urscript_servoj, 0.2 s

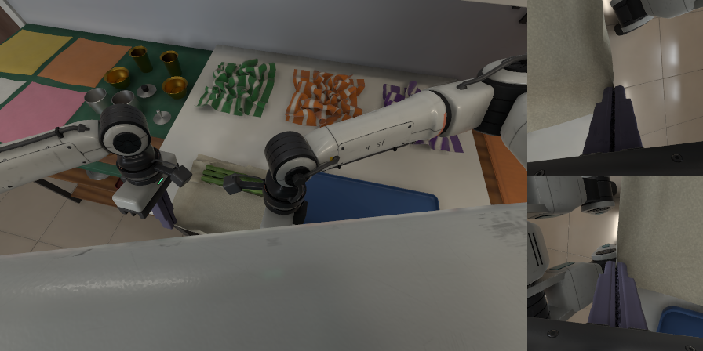R joints 74 25 -103 121 -99 74 26, 230 -38 814, -25 9 -96, 91 -32 -27, 2. L joints 59 46 -81 116 77 -97 -40, 306 198 814, -25 8 -96, -91 32 27, 2. Torso joints 377. Base. Head -6 62. Camera 134 -7 1327, 47 -5 -88, -10 -99 0
servoj([1.2922, 0.4350, -1.8019, 2.1153, -1.7249, 1.2898, 0.4543]) # right
rq_move(251) # right
servoj([1.0306, 0.8027, -1.4141, 2.0298, 1.3442, -1.6913, -0.6973]) # left
rq_move(252) # left
set_torso([0.377])
set_base([0.000, 0.000, 0.0000])
set_head([-0.1036, 1.0825])

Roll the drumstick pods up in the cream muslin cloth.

servoj([1.3237, 0.4326, -1.7853, 2.1400, -1.7146, 1.3172, 0.4810]) # right
rq_move(248) # right
servoj([1.0502, 0.8143, -1.3941, 2.0587, 1.3552, -1.6995, -0.6863]) # left
rq_move(255) # left
set_head([-0.1032, 1.0811])
